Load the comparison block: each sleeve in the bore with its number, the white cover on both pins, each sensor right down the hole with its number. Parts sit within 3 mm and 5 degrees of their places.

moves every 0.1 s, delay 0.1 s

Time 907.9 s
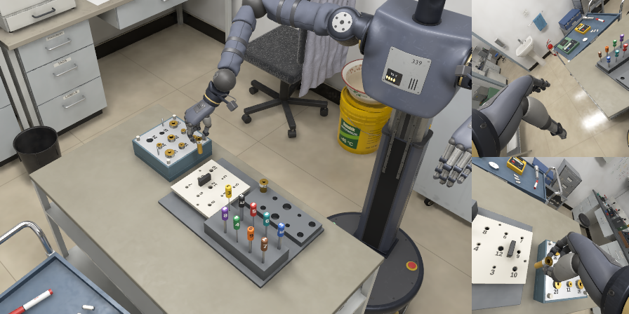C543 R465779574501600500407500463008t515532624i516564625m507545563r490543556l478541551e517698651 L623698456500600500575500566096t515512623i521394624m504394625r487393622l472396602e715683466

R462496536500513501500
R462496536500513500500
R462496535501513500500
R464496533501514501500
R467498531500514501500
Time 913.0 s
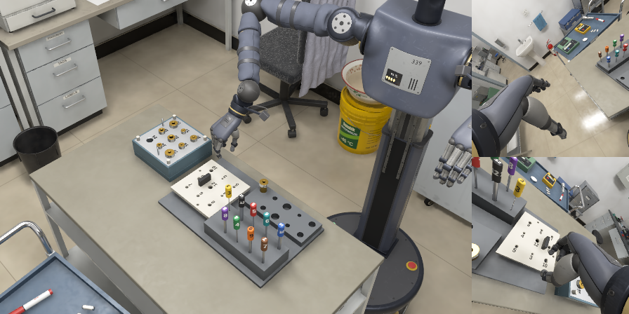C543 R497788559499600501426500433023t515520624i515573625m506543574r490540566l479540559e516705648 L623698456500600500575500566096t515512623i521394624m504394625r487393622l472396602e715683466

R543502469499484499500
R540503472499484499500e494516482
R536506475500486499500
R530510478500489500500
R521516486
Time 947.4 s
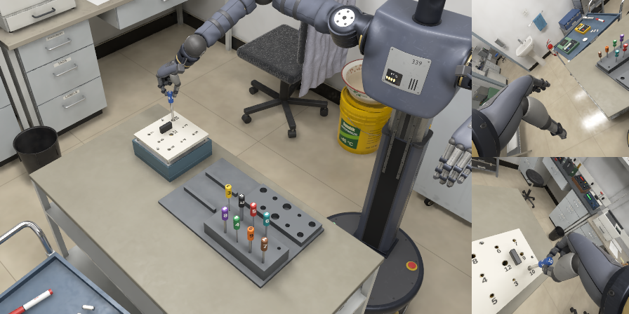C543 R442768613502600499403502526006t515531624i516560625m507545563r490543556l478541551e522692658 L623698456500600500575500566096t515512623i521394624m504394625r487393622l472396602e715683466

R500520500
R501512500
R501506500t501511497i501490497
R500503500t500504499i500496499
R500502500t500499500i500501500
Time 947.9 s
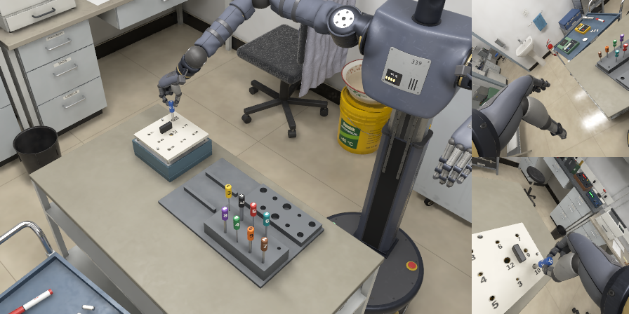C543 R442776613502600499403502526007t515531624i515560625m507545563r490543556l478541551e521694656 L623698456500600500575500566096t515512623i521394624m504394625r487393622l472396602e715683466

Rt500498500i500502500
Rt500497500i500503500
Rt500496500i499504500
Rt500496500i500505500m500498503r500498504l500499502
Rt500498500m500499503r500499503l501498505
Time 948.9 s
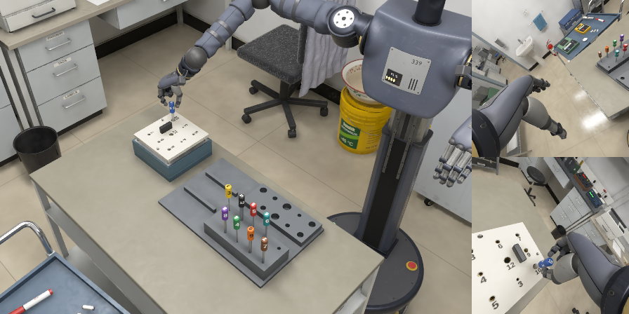C543 R442776613502600499403502526015t515525624i515568626m507544571r490541563l478540556e521694656 L623698456500600500575500566096t515512623i521394624m504394625r487393622l472396602e715683466

R501480499m500500502r500500502l501500502
R505471491m500500502r500500502
R511467480500499500500m500500502
R517477468500494500500r500499501l500499501
R520491459500490500500
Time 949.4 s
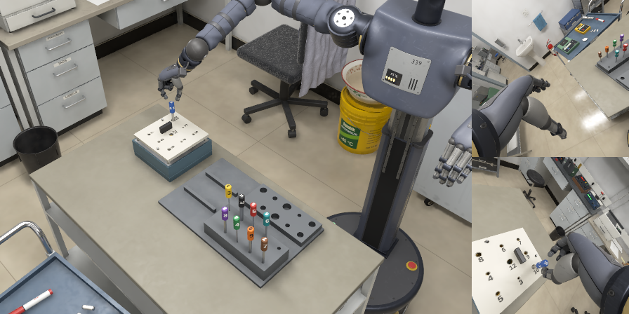C543 R445763608501600499403501524015t515525624i515568626m506543574r490541566l479540559e523691658 L623698456500600500575500566096t515512623i521394624m504394625r487393622l472396602e715683466

R522499453500489500500
R523501452500489500500
R525501451500490500500
R525501451500490499500
R525501451500490500500
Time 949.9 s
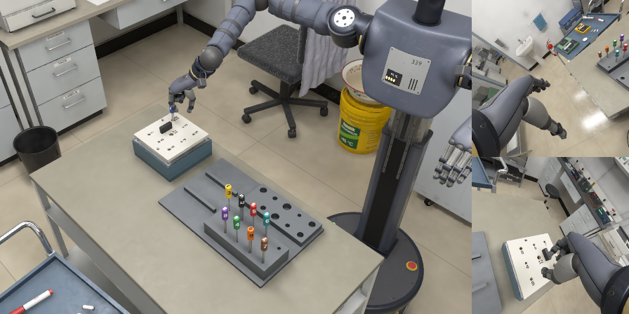C543 R458763582501600500400501505015t515525624i515568626m506543574r490540566l478539560e517697652 L623698456500600500575500566096t515512623i521394624m504394625r487393622l472396602e715683466

R525501452500490500500
R524501452499491500500e486511476
R524501452500491500500e486512471
R524501451500490500500
R525502451500490500500
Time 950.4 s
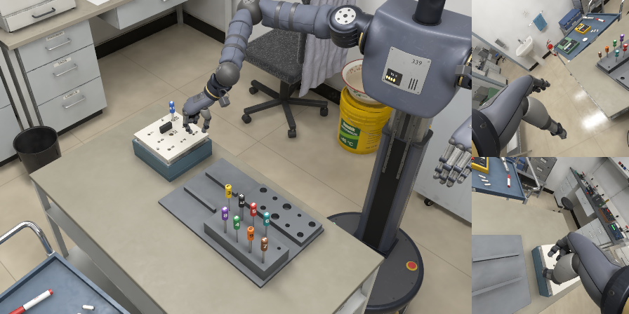C543 R472763556501600500401501486015t515525624i515568626m506543574r490540566l478539560e510704638 L623698456500600500575500566096t515512623i521394624m504394625r487393622l472396602e715682466

R525501451499490500500
R525501452500490500500
R524501452500490500500
R524501451500490500500e494511460
R525501452500491500500e496509459
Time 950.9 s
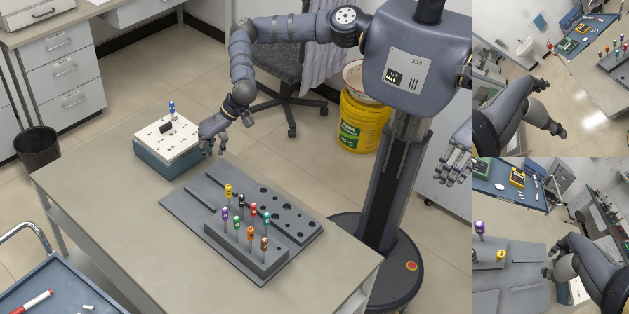C543 R485764530501600500405501468015t515525624i515568626m506543574r490540566l478539560e506712617 L623698456500600500575500566096t515512623i521394624m504394625r487393622l472396602e715682466

R525501452500491500500e498508459
R525501452499490500500e500507459
R524500451499490501500
R524501452500490501500
R525501452500490500500
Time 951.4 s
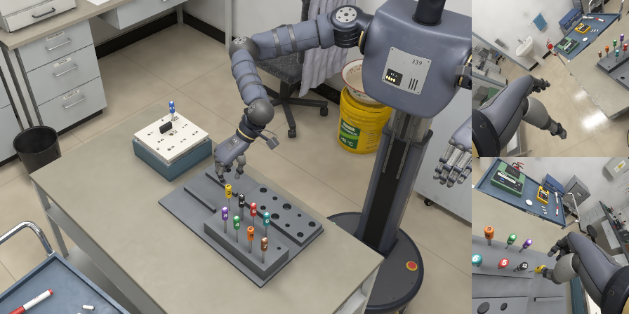C543 R499764504500600500413500452015t515525624i515568626m506543574r490540566l478539560e507716594 L623698456500600500575500566096t515512623i521394624m504394625r487393622l472396602e715683466

R525501452499490500500
R525501452499490500500
R524501452500490500500e514499459
R524501453500489500500e515496460
R522505458499491501500
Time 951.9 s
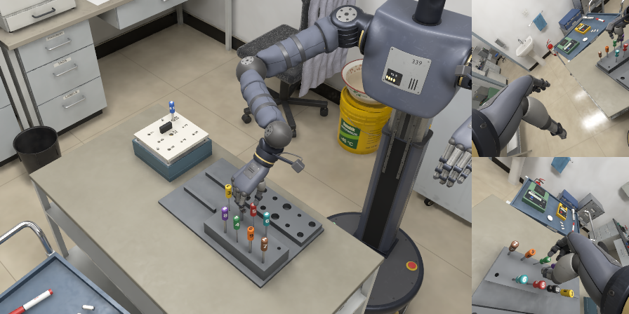C543 R512765478501600501423501436015t515525624i515568626m506543574r490540566l478539560e514717571 L623698456500600500575500566096t515512623i521394624m504394625r487393622l472396602e715682466

R518510464499493501500
R512515476
R506518488
R502514496
R501507499
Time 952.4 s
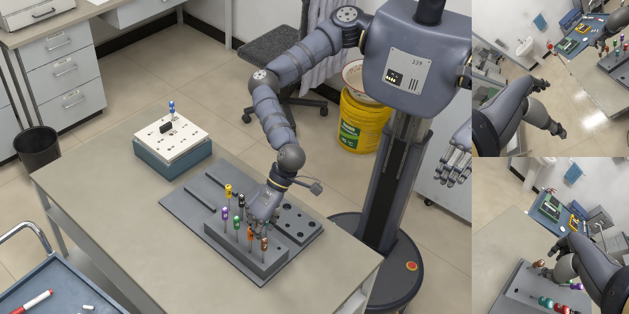C543 R520772464500600501429501429015t515525624i515568626m506543574r490540566l478539560e521721561 L623698456500600500575500566096t515512623i521394624m504394625r487393622l472396602e715683466

hold
R500501501
hold
hold
hold
R499506500
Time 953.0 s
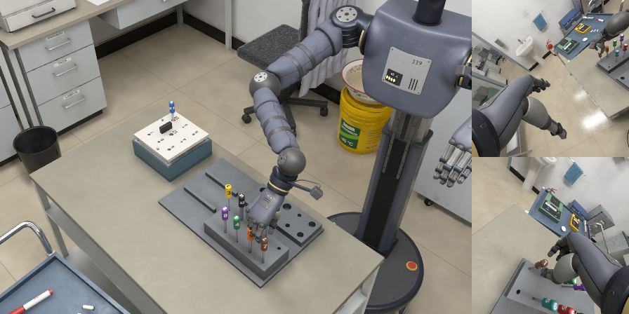C543 R520773464500600500429500430015t515525624i515568626m506543574r490540566l478539560e521721561 L623698456500600500575500566096t515512623i521394624m504394625r487393622l472396602e715683466

R499511500
R500513500
R500512500t500505500i500495500
R500509500i500494500
R500505500t500505500i500494500
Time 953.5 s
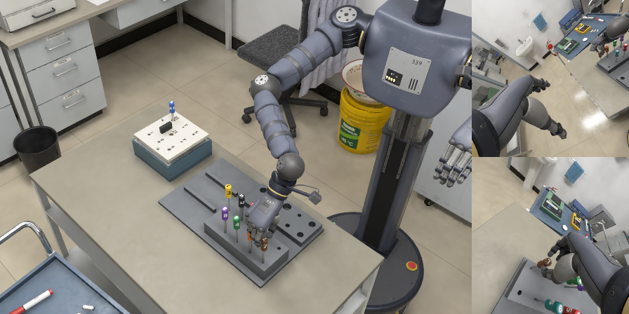C543 R519779464500600500429500430012t515528624i515566626m506543574r490540566l478539560e523724561 L623698456500600500575500566096t515512623i521394624m504394625r487393622l472396602e715683466

Rt500505500i501494500
R501501501t500505500i501493500
Rt500504499i501494498m500500499r500500499
Rt501510497i502489496m500500497r500500497l501501498
Rt501515495i502486494l501501497
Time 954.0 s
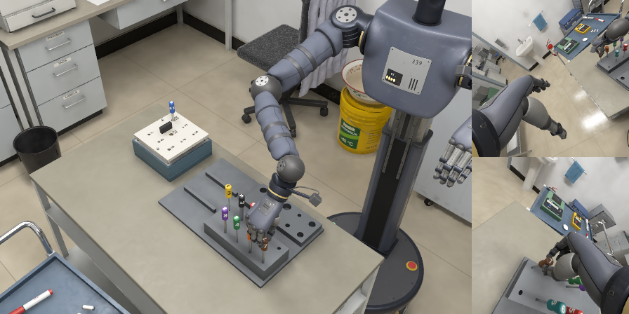C543 R520779464500600500429500430007t515530625i516560626m506544574r490540566l478539559e523724561 L623698456500600500575500566096t515512623i521394624m504394625r487393622l472396602e715683466

Rm500500497r500500497
R499499500t501514496i501487496m500500497r500500497l501500498
R500496500t501509498i501491498m500500497r500500497l501500498
R500487500t501507498i501493498m500500497r500500497l500500498
R500477500m500500497r500500497l500500498
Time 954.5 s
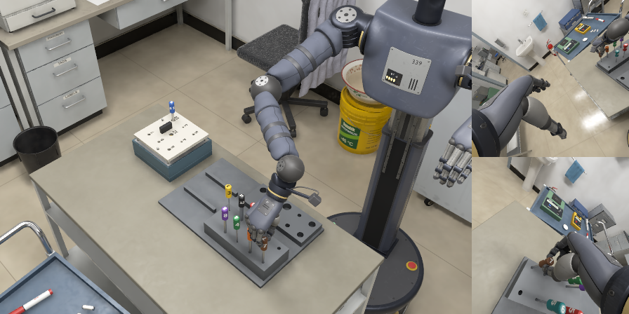C543 R520778464500600500429500430006t515531625i515560626m506544569r490540561l479540555e522723561 L623698456500600500575500566096t515512623i521394624m504394625r487393622l472396602e715683466

R500463500m500500497r500501498l500501498e493481500
R500452500e492475499
R499446500t501509498i501492498m500500498e493474499
R499446502t501508498r500501499e494475499
R496445506e493474502
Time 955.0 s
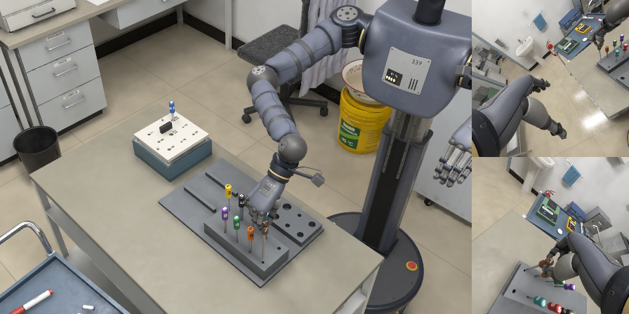C543 R519755464500600500429500430006t515531624i515561626m506544565r490541559l479541553e519712561 L623698456500600500575500566096t515512623i521394624m504394625r487393622l472396602e715683466

R492448511e492476505
R485455520500502499500e488479515
R479465529500504499500
R473478537500509500500t501508498
R470491541501513500500t501510497i501490497r500501499l500501499
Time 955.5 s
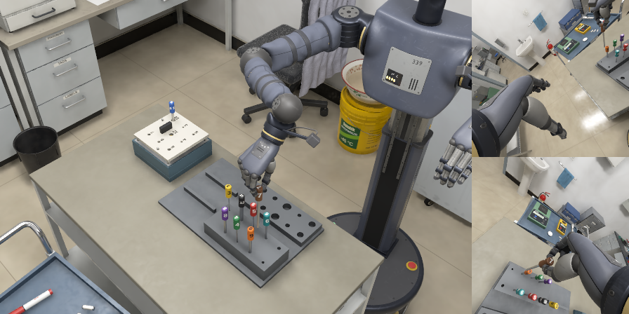C543 R512732474500600499426500433006t515531624i515561626m506544565r490542558l479541553e512702570 L623698456500600500575500566096t515512623i521394624m504394625r487393622l472396602e715683466

R468499543501513500500t501508498i501491498
R468504544501511500500t501510498i501490497m500501499
R468505544500510500500t501508498i501491497e489502539
R468504545500510500500i501492497e491500539
R468505545500510500500t501508498e493498539
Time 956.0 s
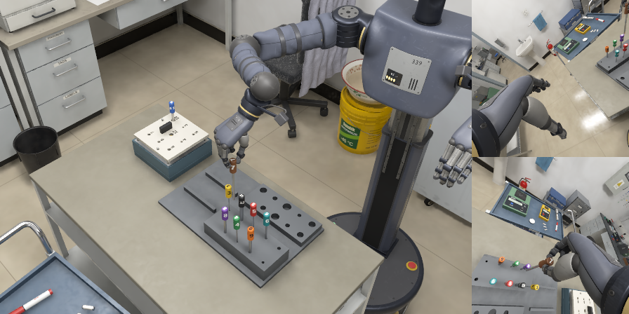C543 R494732497500600500413500451007t515531625i515560626m506545564r490542557l478542552e505703590 L623698456500600500575500566096t515512623i521394624m504394625r487393622l472396602e715682466

R467505545501510500500m500499501
R467504544501510500500
R468504544500510500500
R468505544500511500500
R468504544500511500500
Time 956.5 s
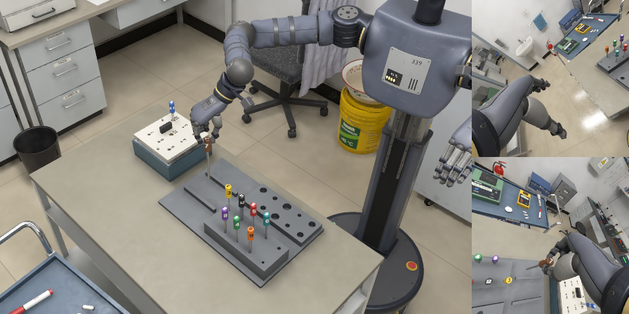C543 R476735521500600500405500468006t515531625i515560626m507544565r490542557l478542552e504703611 L623698456500600500575500566096t515512623i521394624m504394625r487393622l472396602e715683466

R468504545500510500500
R468504545501510500500
R468504544501510500500e505494527
R468505544500510500500
R468504545500510500500
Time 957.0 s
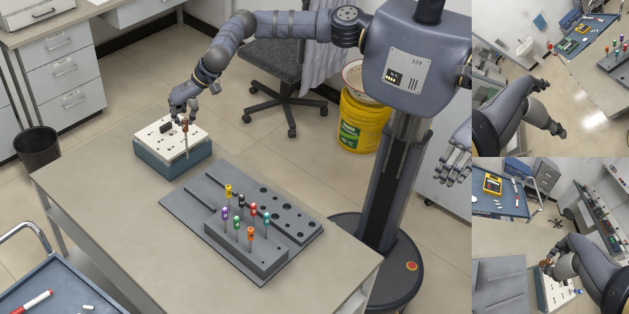C543 R458737545500600500401500487006t515531625i515560626m507544565r490542557l478542552e506702627 L623698456500600500575500566096t515512623i521394624m504394625r487393622l472396602e715683466

R468505545500510500500
R468504544500511501500
R468504544500511501500
R468504544500510500500
R468504544500510500500
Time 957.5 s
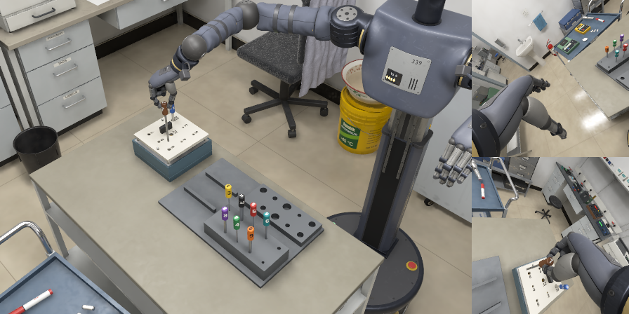C543 R441740569500600500400500507006t515531625i515560626m507544565r490542557l478542552e509700636 L623698456500600500575500566096t515512623i521394624m504394625r487393622l472396602e715683466

R468504545500510500500
R468506544501510501500t501509497i502491497
R473514537501509501500t501511497i502490497m500501499
R480522528500507501500t501512496i502488496r499501499
R489525515t501513496i501487496m500501498l500500499
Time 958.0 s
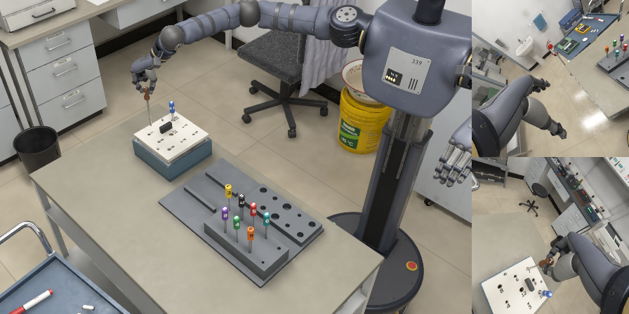C543 R424745591500600500403500524006t516531624i516560626m507545564r490542557l478542552e510701638 L623698456500600500575500566096t515512623i521394624m504394625r487393622l472396602e715683466

R496523506t501515495i502485495
R500515500t501513496i502487496r500500499
R501507500t501508498i502491498
R501502500t500507499i501492498m500499501
R500501500r500500501l501500501
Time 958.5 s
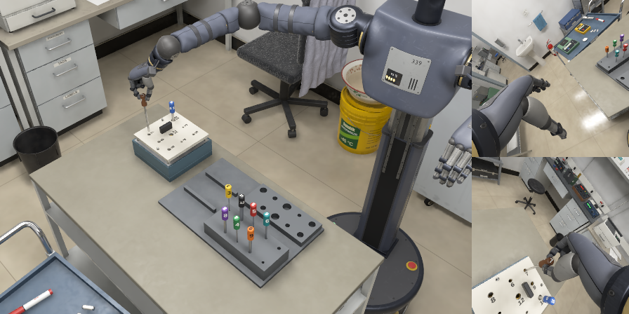C543 R422754594500600500403500525006t516532624i516561626m507545563r490543556l478542551e510703638 L623698456500600500575500566096t515512623i521394624m504394625r487393622l472396602e715683466

hold
Rt501508498m500500501r500499501
hold
hold
R501504499e499498499
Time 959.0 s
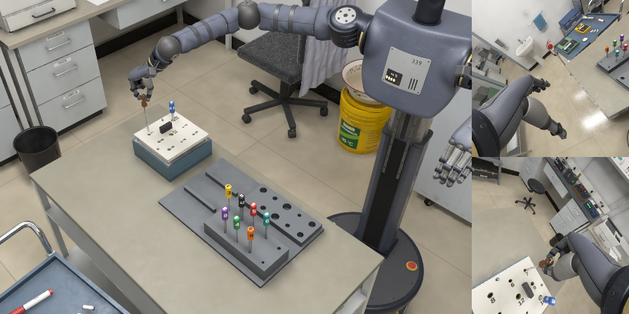C543 R422754594500600500403500525006t515531625i515561626m507544564r490542557l479542552e510703638 L623698456500600500575500566096t515512623i521394624m504394625r487393622l472396602e715683466

R501509499e499498499
R501511499
R500512500
R500514500
R500516500
